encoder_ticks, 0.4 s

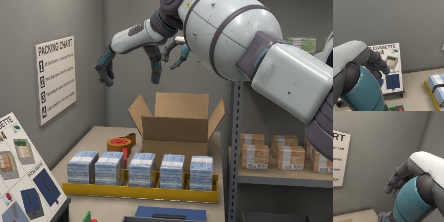R joints 58 67 -34 111 -151 57 -108, 788 -441 397, 59 12 -80, 76 -41 50, 40, tips 21 28 153, 30 88 155, 6 89 154. L joints 37 88 0 127 80 -69 73, 563 382 480, 20 -44 -88, -92 -39 -2, 90, tips 21 -3 153, 30 -113 154, 6 -113 154. Torso joints 542. Base. Camera 107 1297 660, 36 -90 -25, -93 -37 1
2712,2812,1656,3306,331,2692,816,40,21,28,153,30,88,155,6,89,154,2467,3051,2043,3497,2956,1262,2876,90,21,-3,153,30,-113,154,6,-113,154,542,0,0,2048

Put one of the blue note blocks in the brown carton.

2714,2813,1657,3307,333,2693,815,40,21,28,153,30,88,155,6,88,155,2599,2922,1916,3440,2881,1188,2842,90,22,-3,153,30,-113,154,6,-113,154,541,0,0,2048
